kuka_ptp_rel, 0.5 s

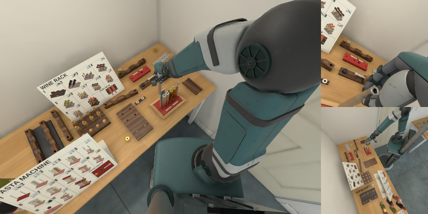R joints -26 10 136 -3 0, 453 209 335, 2 1 -100, 90 43 2, 8, tips 15 34 124, 24 57 125, 6 58 125. Torso joints 798. Base. Head 4 64. Camera 2 177 929, 44 3 -90, 6 -100 0

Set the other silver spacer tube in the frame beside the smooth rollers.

PTP_REL {A1 -0.05, A2 -0.87, A3 1.65, A4 -0.82, A5 0.21}
GRIP(0.0)
